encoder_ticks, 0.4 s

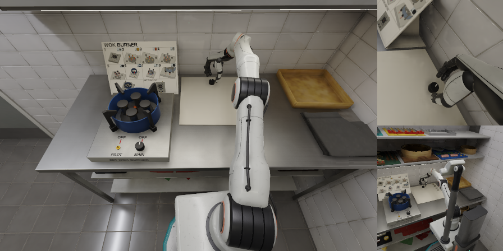R joints 14 63 38 13 64 -73, 889 -92 62, -1 0 -100, 87 49 -1, 56, tips 22 28 177, 34 105 178, 9 105 178, -14 57 94, -30 56 84. Torso joints 512. Base. Camera 18 148 711, 60 -6 -80, -10 -100 0
2204,2769,2478,2197,2772,1222,56,22,28,177,34,105,178,9,105,178,-14,57,94,-30,56,84,512,0,0,2048

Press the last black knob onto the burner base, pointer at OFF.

2203,2765,2491,2206,2756,1219,54,22,30,177,34,104,178,9,103,178,-14,57,94,-30,56,84,512,0,0,2048
